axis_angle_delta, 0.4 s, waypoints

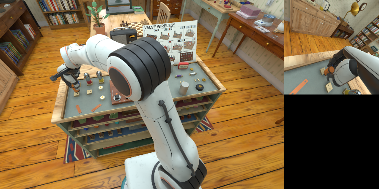R 630 411 96, 1 0 -100, 77 64 1, 21, tips 21 45 176, 34 88 178, 8 87 177, -14 57 85, -30 58 77. Base. Camera 16 141 672, 62 -15 -77, -23 -97 0

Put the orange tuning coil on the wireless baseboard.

position: -3.5 -8.7 1.8; rotation: -0.31 0.95 0.03 0.2; gripper: 0.6; thumb: 0.4 3.2 -1.1; index: -0.3 -1.7 -0.6; middle: -0.1 -1.3 -0.6; ring: -0.1 0.2 -0.5; little: 0.0 0.1 -0.4
base: 0.0 0.0 0.0
